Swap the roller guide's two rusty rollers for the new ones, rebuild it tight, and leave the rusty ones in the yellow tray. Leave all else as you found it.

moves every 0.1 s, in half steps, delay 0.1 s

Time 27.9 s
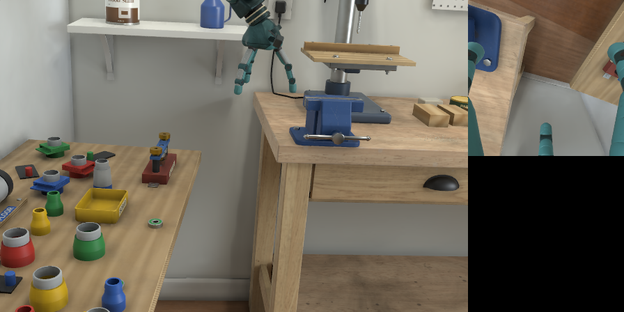C519 R517567588500600500401500516148t500416653i573542653m427542653e539489542

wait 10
Rt500506500i495497500m505497500
R500498500t500512500i490494500m510494500
Rt500511500i490494500m510494500
Rt500509500i491495500m509495500
Rt500506500i491495500m509495500
Rt500505500i491495500m509495500
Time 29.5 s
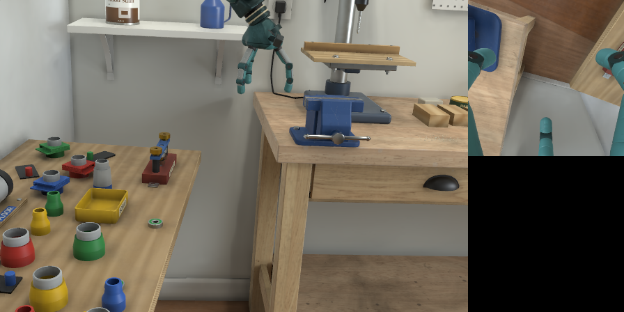C519 R517567588500600500401500516121t500431653i559534653m441534653e539489542

Rt500505500i491495500m509495500
Rt500507500i491495500m509495500
Rt500508500i491495500m509495500
Rt500508500i490494500m510494500
Rt500508500i490494500m510494500
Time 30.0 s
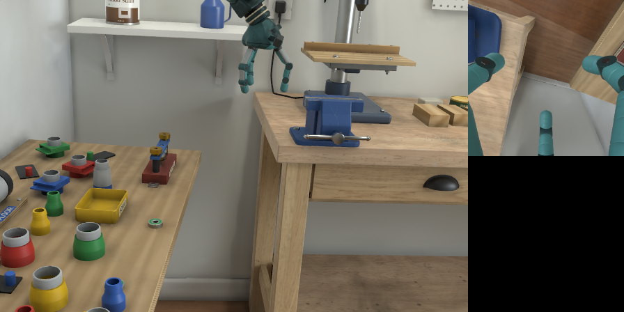C519 R517567588500600500401500516096t500440653i547527653m453527653e539489542

Rt500508500i490494495m510494495
Rt500508500i490494490m510494490
Rt500508500i490494486m510494486
Rt500511494i490494488m510494488
Rt500512490i492495493m508495493
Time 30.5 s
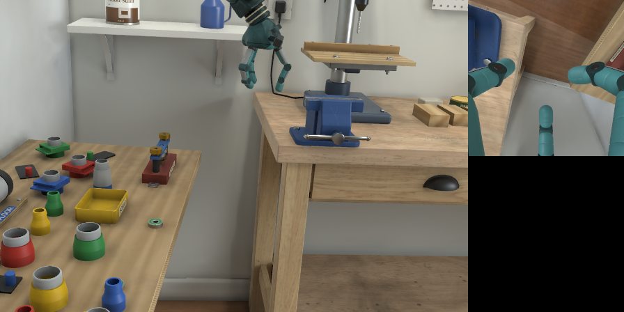C519 R517567588500600500401500516058t500454652i529517639m471517639e539489542

Rt500512487i497498497m503498497
Rt500512489i497499499m503499499
Rt500509494
Rt500508500i489493494m511493494
Rt500494505i499500500m501500500
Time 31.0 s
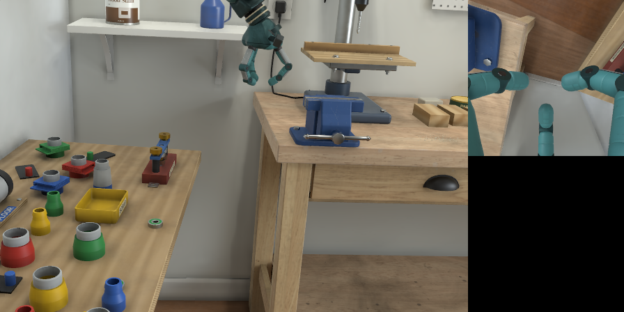C519 R517567588500600500401500516036t500472638i522513636m478513636e539489542

Rt500498499
Rt500500497
Rt500505496
Rt500503498
hold
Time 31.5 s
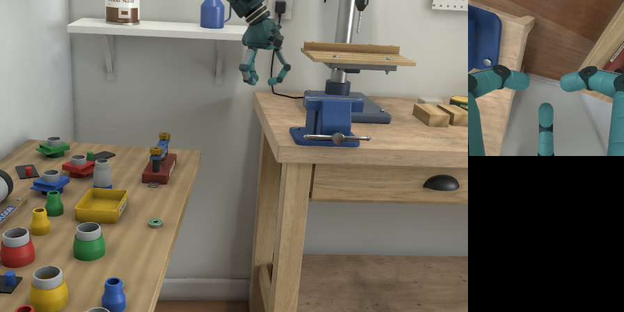C519 R517567588500600500401500516038t500472636i523513636m477513636e539489542

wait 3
R494502500503502501500
R486504503507504502500
R478506503509506503500
R470508504513510506500
R461510505517514507500
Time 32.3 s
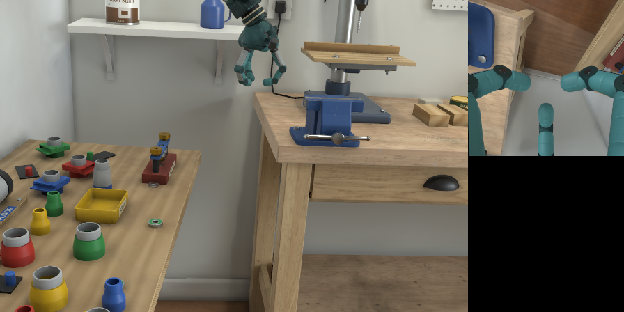C519 R513568589498600507402496520038t500472636i523513636m477513636e537491540

R453510505520516510500
R447512505523520511500e486534477
R440510503526524514500e483544476
R436512498527526516500e482544472
R430508494527528518500
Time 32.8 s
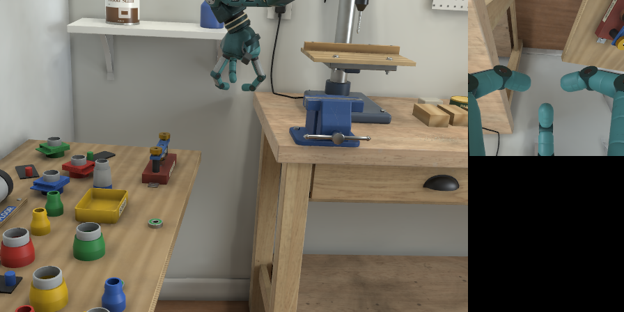C519 R498571591490595529409480536038t500472636i523513636m477513636e533500534

R430508488528532520500
R430504481527536525500
R432502474526538527500
R437500464525540530500
R440500455521542531500
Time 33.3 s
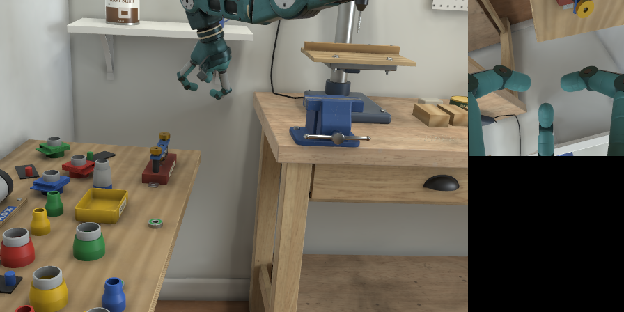C519 R481571587486583553429454553038t500472636i523513636m477513636e529509526

R448500446518544534500
R455500435514548535500
R464502424510548535500
R471502415506550536500
R481506407499550536500
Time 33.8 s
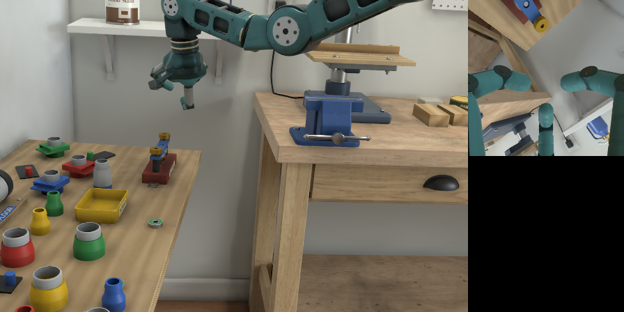C519 R468571568490570571480429567038t500472636i523513636m477513636e528527508

R489508398495550535500
R497510391491548535500
R504512387486548532500
R511512382480546530500
R517512380476544529500
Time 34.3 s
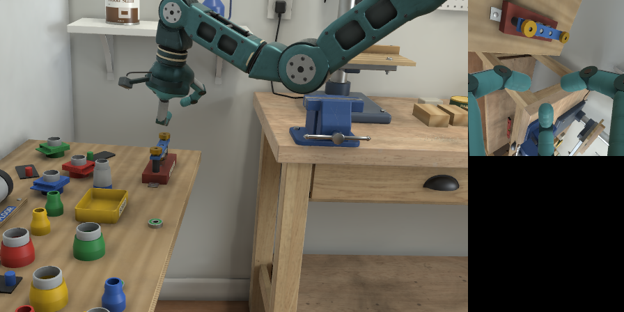C519 R468574538498575566532438572038t500472636i523513636m477513636e534541494

R522512378473542526500
R527512379472540522500
R531510380470536518500
R535508385468534517500
R535504391467530513500
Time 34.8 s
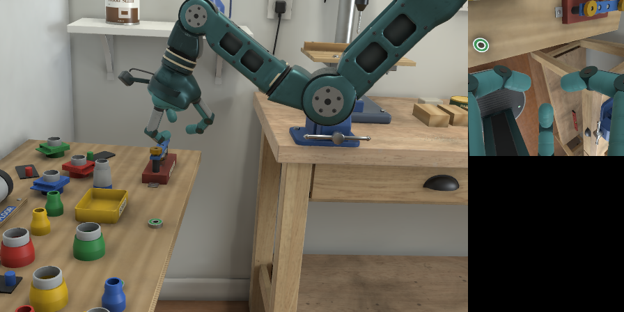C519 R475577505501590544567467566038t500472636i523513636m477513636e544551482

R537502397467528509500
R537500403469524508500
R537496409470522506500
R536494418472518503500
R533494430475514502500
